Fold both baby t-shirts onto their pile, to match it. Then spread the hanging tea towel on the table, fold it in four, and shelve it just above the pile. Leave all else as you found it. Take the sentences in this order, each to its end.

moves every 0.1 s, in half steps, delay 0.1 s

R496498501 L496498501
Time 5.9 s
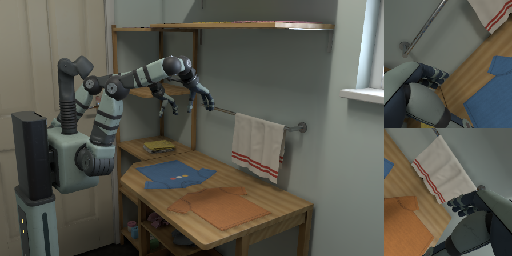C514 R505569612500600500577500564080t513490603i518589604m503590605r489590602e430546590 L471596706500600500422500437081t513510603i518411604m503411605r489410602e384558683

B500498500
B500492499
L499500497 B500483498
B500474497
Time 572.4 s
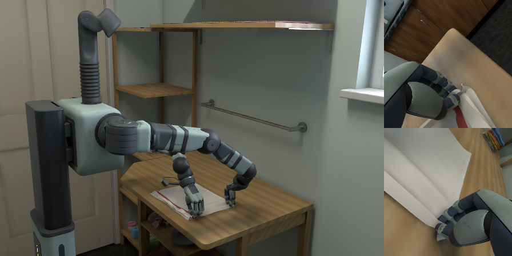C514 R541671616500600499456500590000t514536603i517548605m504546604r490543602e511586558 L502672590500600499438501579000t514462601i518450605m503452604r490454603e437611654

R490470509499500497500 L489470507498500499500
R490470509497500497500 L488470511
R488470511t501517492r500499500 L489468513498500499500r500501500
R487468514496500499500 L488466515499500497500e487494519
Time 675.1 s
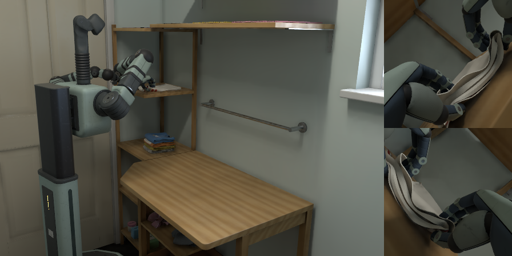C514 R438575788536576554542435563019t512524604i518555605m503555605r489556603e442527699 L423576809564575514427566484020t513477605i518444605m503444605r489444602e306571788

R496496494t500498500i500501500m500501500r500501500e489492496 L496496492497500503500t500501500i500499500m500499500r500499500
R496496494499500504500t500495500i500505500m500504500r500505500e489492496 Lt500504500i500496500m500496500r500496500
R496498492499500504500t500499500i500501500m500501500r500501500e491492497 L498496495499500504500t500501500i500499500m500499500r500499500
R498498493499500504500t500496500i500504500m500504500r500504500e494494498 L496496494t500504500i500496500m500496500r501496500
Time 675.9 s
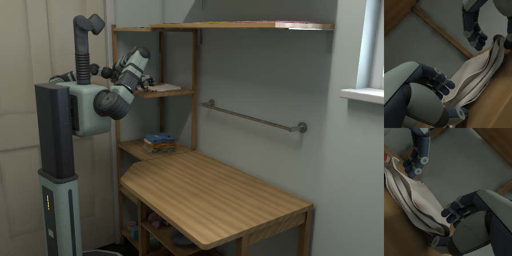C514 R436574787533578552544438565034t512516604i518563605m503563605r489563602e439523696 L421575808561578512424562482034t512483605i518437605m503437605r490437602e306570788

R501500496
Rt501499500i500501500m500501500 Lt500503500r500499500
R498498495499500502500 L498500495i500499500m500499500
R496498494t500499500r500501500 L496500492499500502500t500504500
R494498492497502501500t500498500m500501500 L494498492497500503500t501505500m500499500r500499500
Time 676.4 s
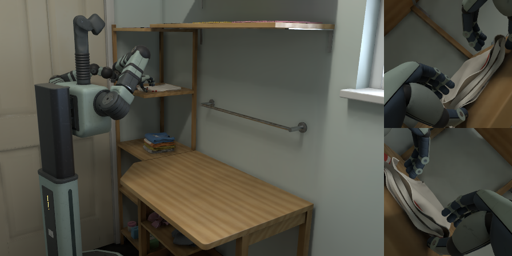C514 R436574787533579552545439565037t513515604i518564605m503564605r489564602e439523696 L421575808561579512423562482035t512483604i518436605m503436605r490435602e306570788

R494498492497502501500i500501500m500501500r500502500e488494498 L494498492t501506500i500499500
R494496494499500504500m500501500e491492497 L494498494499500502500t501507500i500499500m500499500r500499500
R494496494499500504500t500499500i500502500m500501500 L494498494499500504500r500499500
R494498492496500505500t500499500m500501500 L494498492496500505500t500507500i500499500m500498500r500498500
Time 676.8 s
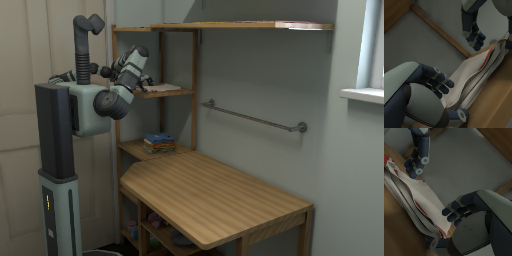C514 R435574786532580550546441566039t512513604i518565605m503565605r489566602e437522695 L419575807559580511422560481038t513486604i518435605m503435605r490435602e306570787

R496498492496500507500t500498500m500502500r500501500 L496498492496500507500t500507500i500498500
R496496492496500507500i500501500r500502500 L496498494495500509500t500507500
R494498494496500507500i500501500 L494498494495500509500t500507501m500499500r500499500
R494498494495500509500t500499500i500502500m500501500 L494498494496500507500t500507501i500499500m500499500r500499500
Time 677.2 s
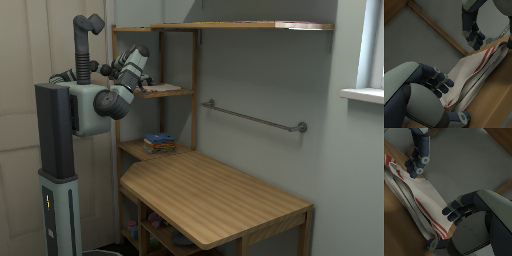C514 R433574785528583548549445568042t512512604i518567605m503567605r489567602e438521695 L418575806555583508419555479043t513489604i518433605m503433605r490433602e306568788

R494498494495500509500t500499500m500501500r500501500 L494498494496500507500i500498500m500498500r500498500
R494496494496500507500t500498500m500502500 L494498492495500509500t499507500
R496496494496500507500m500501500 L494498492495500509500
R498498493 Lt499505500
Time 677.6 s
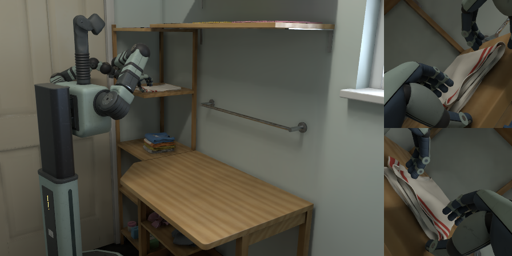C514 R432574784523587545552450570045t512511604i518568605m503568605r489568602e439521694 L417575805550587504416549477048t513492605i518432605m503432605r490431602e308567788

hold
Lt500502500
Lt500501499
hold
Lt499500499
L501500498t499499500
R501498498
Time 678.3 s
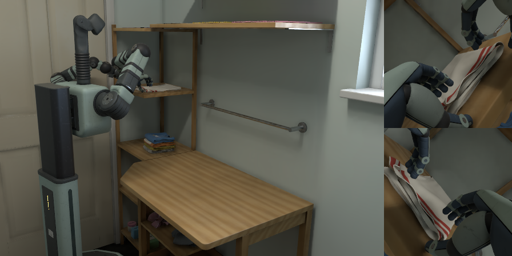C514 R432574784522587544553452570046t512510604i518568605m503569605r489568602e439521693 L416575805549587504416548477049t512493604i518431605m503431605r490431602e308566788

Lt500498500
R501500496
R501500496 Lt500498500
L501498496
R499496496499500502500i500501500r500501501 L499496496
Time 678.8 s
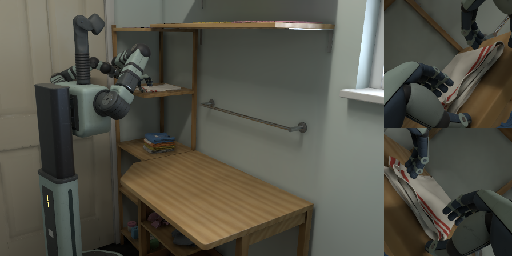C514 R432574784522587544553452570046t512510604i518568605m503569605r489568602e440521693 L416575805549587504416548477047t513491604i518431605m503431605r490431602e308566788

R496494494499500504500 L496492492499502502500
R492490491498500506500t500499500m500501500r501501500 L492488491496500505500i500499500m500499500r500499500
R491488489496500505500 L491486490496500505500t500501500
R489484488496500507500i500501500r500501500e491490490 L489484490496500505500
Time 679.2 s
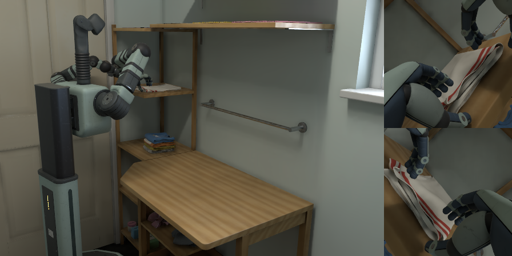C514 R431573783519588543554454571047t512510604i518569605m503569605r489569602e440520693 L415574805547588502415546476047t513490604i518431605m503431605r490431602e309565788

R487484487496500507500m500501500r500501500 L487484489496500507500m500499500r500499500
R486482485496500507500t500499500i500501500m500501500r500501500 L486482487495500509500t500501500i500499500m500499500r500499500
R484480484495500509500i500501500r500501500 L484480486495500509500
R484480484495500509500t500498500i500502500m500502500r500502500 L482478485495500509500t500502500i500498500m500498500r500498500
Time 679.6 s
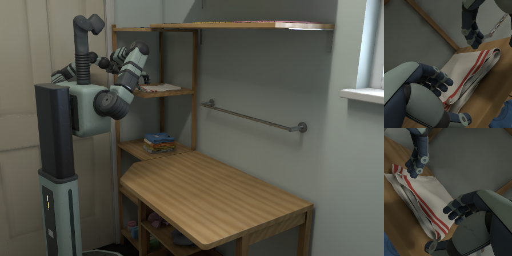C514 R428570781515591539556460572048t512509604i518570605m503570605r490570602e439518690 L412570803542591499412541475049t512491604i518430605m503430605r490430602e309563788

R483480482495500509500 L480478485496500507500
R482478479496498507500t501498500i500502500m500502500r500502500 L479478482496498507500t500502500i500498500m500498500r500498500
R478476478496498507500e488482481 L477476480496498507500
R479478476496498507500t500498500i500502500m500502500r500502500e484480478 L476476477495498509500t500502500i500498500m500498500r500498500
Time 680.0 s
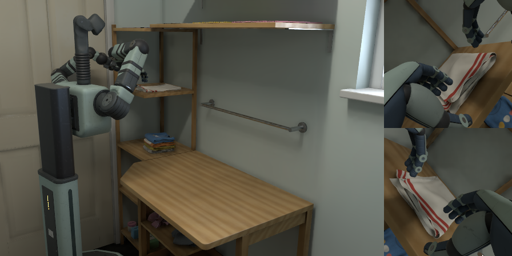C514 R424565777509593536557466574052t512507604i518572605m503572605r490572602e438516687 L408566800538593496410535473052t512493604i518428605m503428605r490428602e310560788

R479476476496498507500r500501500e490484480 L474476478495498509500
R481476475495498509500t500498500m500502500r500502500 L474476478496496507500t500502500i500498500r500498500
R481476475495498509500r500501500 L474476478496498507500e491476489
R479476474496498507500t500498500i500501500r500502500 L474478478496498507500t500502500m500499500e490472486
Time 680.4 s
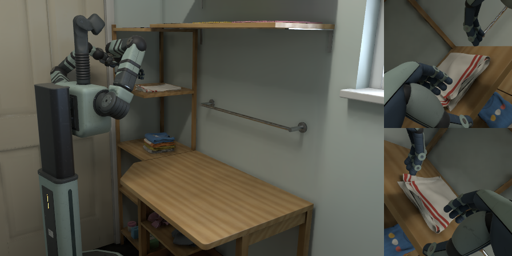C514 R420561773504594533558471576055t513506604i518573605m503573605r490574602e436512683 L403562796533594493409530470055t512494604i518427605m503427605r490426602e310557787

R479478474496498507500r500501500 L472476478496498507500r500499500e489478488
R479478474496498505500i500502500m500501500r500501500 L474478478496498507500i500499500m500498500r500499500e491480489
R481480476496498505500t500499500 L476480479496498505500e491482489
R484482478496498505500t500499500m500502500r500501500 L479482480496498505500t500501500i500498500r500499500e491482489
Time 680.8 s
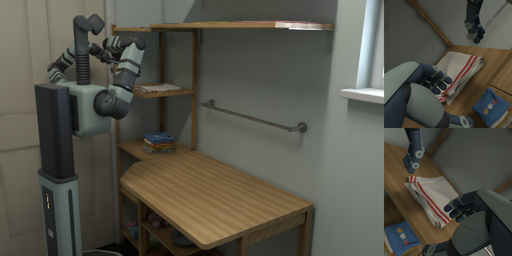C514 R415556768499596530558476578058t512504605i518575605m503574605r489575602e436510679 L396557792528595490408524468058t512496604i518426605m503425605r489425602e307552784

R488484481496498505500 L481484483498498506500e494484492
R491488484 L486488487e496490494
L495494490499500502500
hold
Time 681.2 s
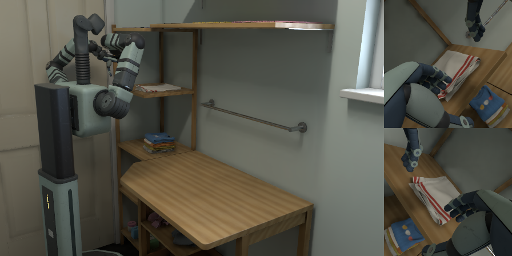C514 R412554764496596528558480579059t512503605i518575605m503576605r489576602e435509677 L392554789526596489408521466060t512496604i518424606m503425605r489424602e305549782

hold
hold
R509502503499502502500 L512502502
R521506512499502504500 L523506506499502502500e511488499
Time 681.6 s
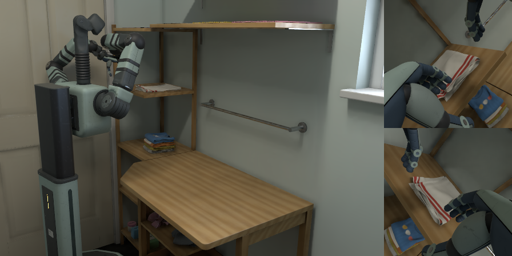C514 R412554765496596527558480579059t512503605i518575605m503576605r489576602e435509677 L393555789525596489408520466060t512497604i518424606m503425605r489424602e306549782

R531510519497502503500 L531510508497502503500e513482498
R536512523497502503500 L534512512496502505500e517480500
R536514525496502505500 L538514513496504505500e523480501
R536514525498502506500 L538516513498504506500e525480502
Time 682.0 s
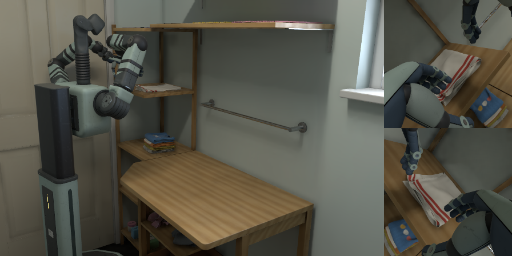C514 R419556770494597525559483579059t512503605i518575605m503576605r489576602e438511679 L399557792522597486407517467060t512497604i518424606m503425605r489424602e309545782

R538516524496504505500 L536516512498502506500e528482503
R538518524496504505500 L535516510496502505500
R536520523496504505500 L533516509496502505500
R535520522498504506500 L531518508496502505500
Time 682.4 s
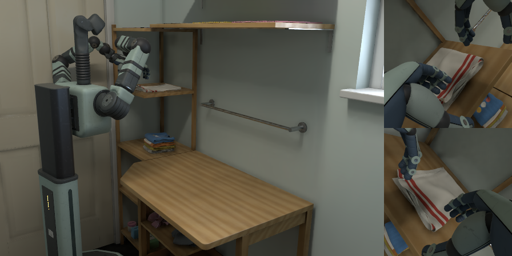C514 R427560776490597522562488578059t512503605i518575605m503576605r489576602e441514683 L407561795518597483406512469060t512497604i518424605m503425605r489424602e315541783

R531520521498502506500 L527518507497502503500
R528520518497500503500 L525518507497502503500
R526520515497500503500 L521514505499500504500
R523520514499500504500 L518516502498500506500
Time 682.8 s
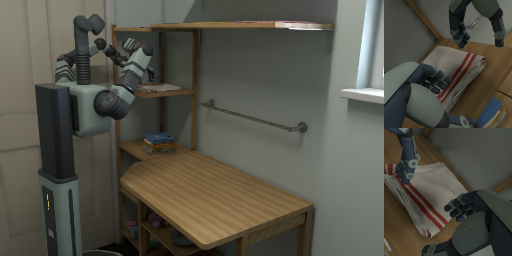C514 R433564781487597520563492577059t512503605i518575605m503576605r489576602e443518687 L413565797514597480405508470060t512497604i518424605m503425605r489424602e320540784

R521520512499500504500 L516514501
R520518509499500504500 L513512500499500504500
R514516507499500504500 L508510501
R511512504 L506508500497500501500
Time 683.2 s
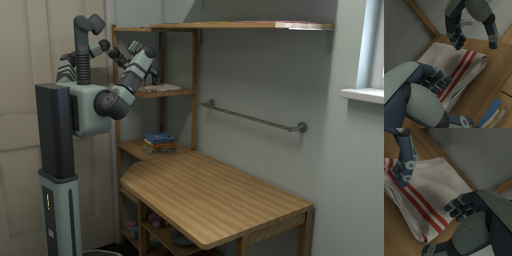C514 R437569784484597519563495577059t512503605i518575605m503576605r489576602e446521690 L416568798511597479405505470060t512497604i518424605m503425605r489424602e324539785

R506506500499500502500
L501500496
R499498496500500500500
hold
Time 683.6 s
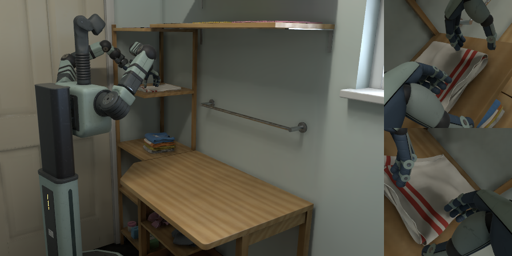C514 R439570785483597518563497577059t512503605i518575605m503576605r489576602e447522691 L417569799511597478405504470060t512497604i518424605m503425605r489424602e325540785

hold
hold
R499502496 L499502496
R499504496 L499506496
R499506496 L498508493
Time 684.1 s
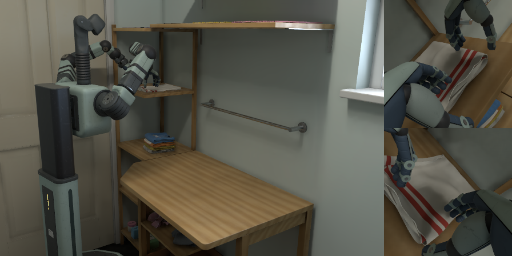C514 R438570785483597518563497577059t512503605i518575605m503576605r489576602e446522691 L417569798511597478405504470060t512497604i518424606m503425605r489424602e325540785

R499508497 L498510493
R499508497 L498510493
R497508497 L498510495501498503500
R499510496 L498510495
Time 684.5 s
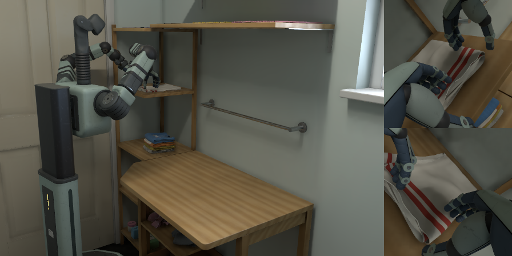C514 R438572785483597518563496577059t512503605i518575605m503576605r489576602e447523691 L416572798511597478405504470060t512497604i518424606m503425605r489424602e324541786

R499510496 L500508494
R499508496 L500510494
R499508496 L499510496
R499510496 L499508497
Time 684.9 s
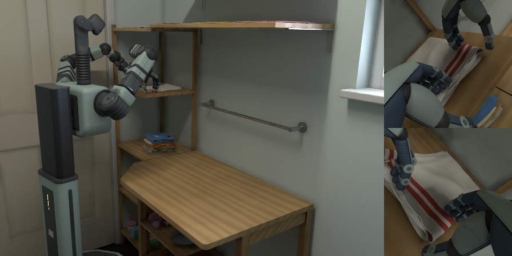C514 R438574785483597518563497577059t512503605i518575605m503576605r489576602e448523691 L416574797510597479405503469060t512497604i518424605m503425605r489424602e324542786

R499510496 L499508496
R501508496 L499508496
R501508496 L499506496
R501506496 L499504496
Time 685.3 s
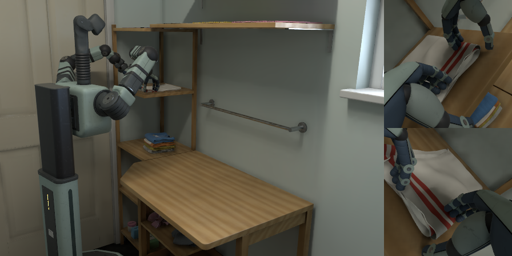C514 R438576784483597518563497577059t512503605i518575605m503576605r489576602e448524691 L416576797510597479405503469060t512497604i518424605m503425605r489424602e323543786

R499504497 L501504498
R499502497 L501502498
hold
hold
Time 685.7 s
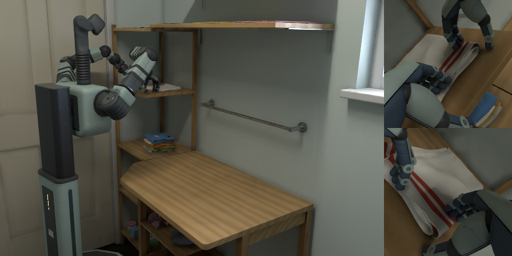C514 R438577785484597518564496577059t512503605i518575605m503576605r489576602e449524692 L416577797510597479405503469060t512497604i518424605m503425605r490424602e323543787

Rm501500500 L498498499
L495498502r500499500
L494498506
L494500506
L494500506
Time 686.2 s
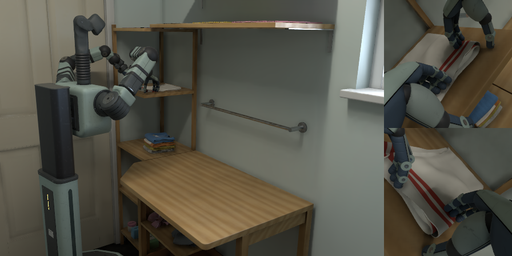C514 R438577785484597518564496577060t512503605i518575605m504576605r489576602e449524692 L415577798510597479405503469060t512497604i518424605m503425605r490424602e323543787

Rm500499501 L494498506
L493498508
Rm499499501 L493500508
L494500506
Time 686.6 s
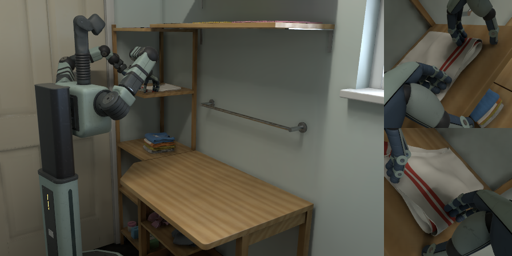C514 R438577785484597518564496577060t512503605i518575605m504576605r489576602e449524692 L414577801510597479405503469060t512497604i518424605m503425605r490423602e322544786

L494498506r500501500
L494498506498500499500
L494498506
L494498506
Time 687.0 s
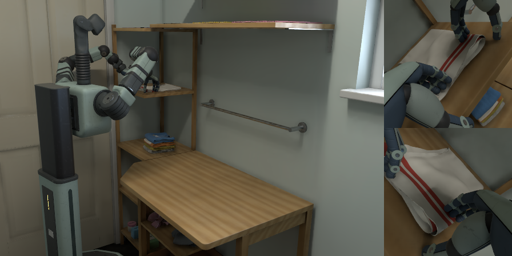C514 R438577785484597518563496577060t512503605i518575605m503576606r489576602e449524692 L412577803511597478405503469060t512497604i518424605m503425605r490424602e321544786

L494498506
L494498506
L494498506
L494498506
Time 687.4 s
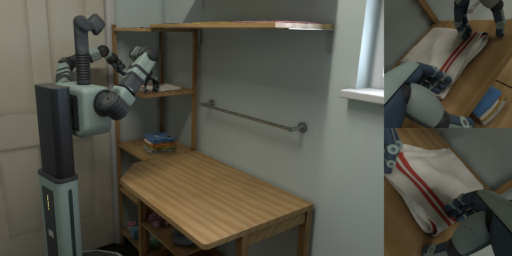C514 R438577785484597518563496577059t512503605i518575605m503576606r489576602e449524692 L411577805511597478405503469060t512497604i518424606m503425605r490424602e321544786

L494500506
Rm500499500 L494500506r499500501
L494498506
L494498506
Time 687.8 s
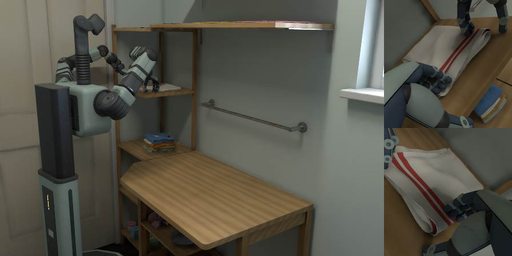C514 R438577785484597518563496577059t512503605i518575605m503576606r489576602e449524692 L410577807511597478405503469060t512497604i518424605m503425605r490424602e320544786

Rm500500499 L494498506
L494500506
L494498506500502500500r500500499
L494498506
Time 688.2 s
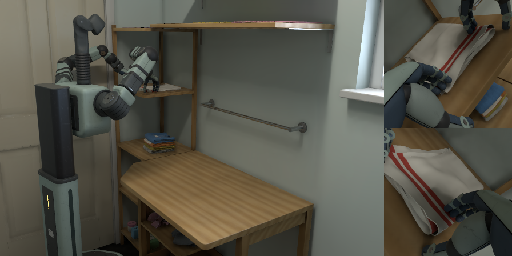C514 R438577785484597518563496577060t512503605i518575605m503576605r489576602e449524692 L408577809511597478405504469060t512497604i518424606m503425605r489424603e320544786

Rm500499501 L494498506
L494500506
L494498506
Rm499499501 L494498504
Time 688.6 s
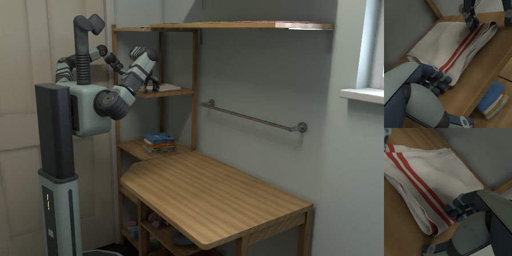C514 R438577785483597518563496577060t512503605i518575605m504576605r489576602e449524692 L407577811511597478405503470060t512497604i518424605m503425605r489424602e320544786

hold
hold
hold
R501498496 L501494496
R501492496 L501490496
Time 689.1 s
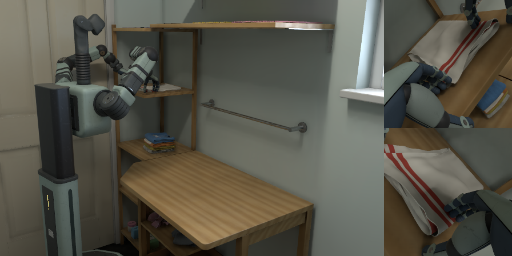C514 R438577785484597518563496577059t512503605i518575605m503576606r489576602e449524692 L406577812511597478405503470060t512497604i518424606m503425605r489424602e320544786

R499488496 L499486496
R499482496 L499482496
R499478496m501501499 L498478495e510496501
R498476495 L498476495
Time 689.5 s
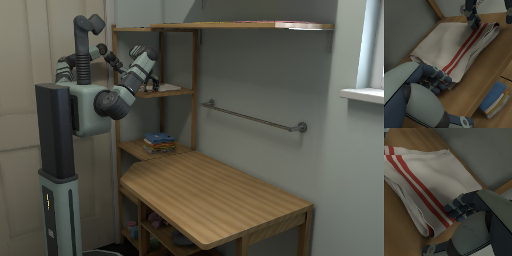C514 R438575785483597518563497577059t512503605i518575605m503575606r489576602e448524691 L406575812511597477405503470060t512497604i518424606m503425605r489424602e320543786

R496472494 L496472494
R492468491 L492468491
R487464487 L487464487
R482462483501500498500t500498500i500502500m500501500r500501500 L482464483t500502500i500499500m500499500r501499500e493478485
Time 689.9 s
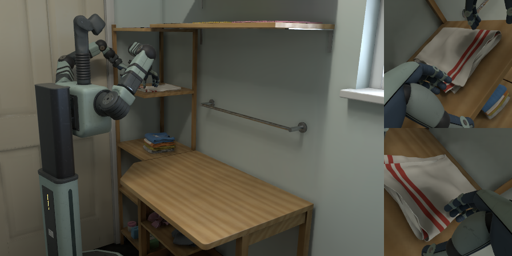C514 R437570784483597518563497577060t512503605i518575605m504576605r489576602e446521690 L405570812511597478405504470060t512497604i518424606m503425605r489424602e321541785

R477464480504498495500t500496500i500504500m500503500r500504500 L480466478504498495500t500504500i500497500m500496500r501496500
R470468475506496494500t500498500i500501500m500501500r500501500 L480468472507496492500t500501500i500499500m500499500r500499500
R464470469507496492500t500496500i500504500m500504500r500504500e491484484 L478472465507496492500t500504500i500497500m500496500r500496500
R457472464506498489500t500498500i500502500m500502500r500502500e487482483 L478474459507496492500t500501500i500499500m500499500r500499500
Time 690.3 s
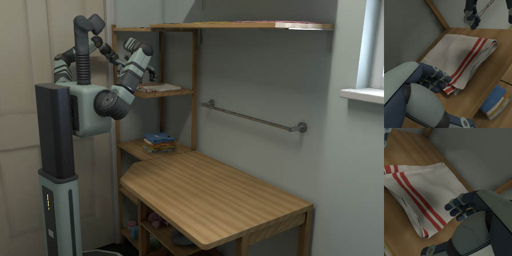C514 R432563780486597520562493578064t512501605i518578605m504578605r489578602e443517687 L401562808514597480405507469065t512499604i518422606m503422605r490422602e316539782

R453474458505498491500t500495500i500505500m500505500r500505500 L478476454507498492500t500505500i500495500m500495500r500495500
R449476457505496491500t500499500i500501500m500502500r500502500 L477478450505498491500t500501500i500499500m500499500r500499500
R450478455504496493500t500496500i500504500m500504500r500504500 L480482449505498491500t500504500i499496500m500496500r500496500
R449482457506496494500t500499500i500501500m500502500r500502500 L481484449504498493500t500501500i499499500m500498500r500499500
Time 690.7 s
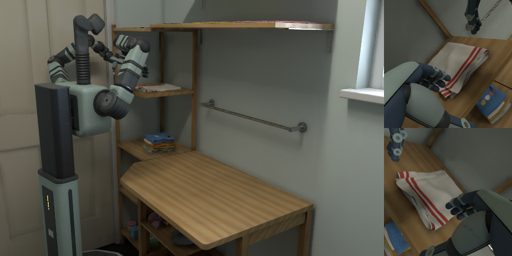C514 R423557773492597524560485579072t512497605i518582605m504582605r489582602e440513682 L397557799520597485407515467071t512503604i518418606m503419605r489418602e308542780

R455486459504498495500t500495499i500505499m500505500r500505500 L482486454504498495500t501505500i500495500m500495500r500495500
R464488464504498495500t500494499i500506499m500506500r500506500 L485490459504498495500t501506499i500494499m500493500r500493500
R477492480 L492494474r500494500
R491496490 Lt500503499r500496500
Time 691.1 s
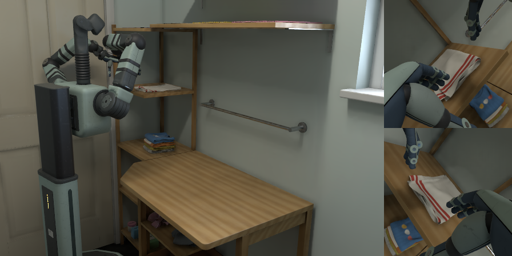C514 R413554765496596527557480579080t512492604i518587605m503586605r489587602e436509677 L393555790525596489408520466081t513507604i518414605m503414605r489414602e302545778

hold
Rm500501500
hold
hold
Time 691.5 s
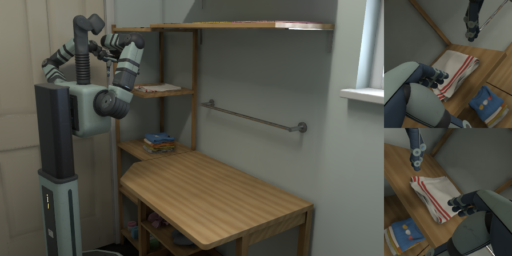C514 R412554764496596527557480580080t512490603i518590604m503589605r489590602e435509676 L393555789526596489408520466081t513510603i518412605m503411605r489410602e302545778

R499498496
hold
hold
hold
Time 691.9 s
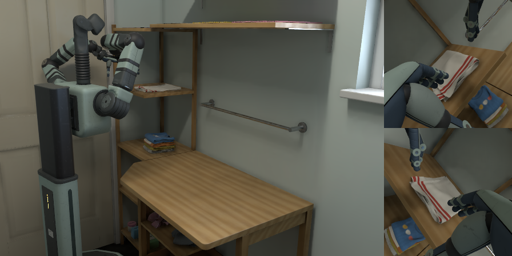C514 R412554764496596527557480580080t512489603i518590604m503590605r489590602e435509676 L392554789526596489408521466081t513510603i518412605m503411605r489410602e302545778

hold
L499498496
hold
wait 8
B494500500
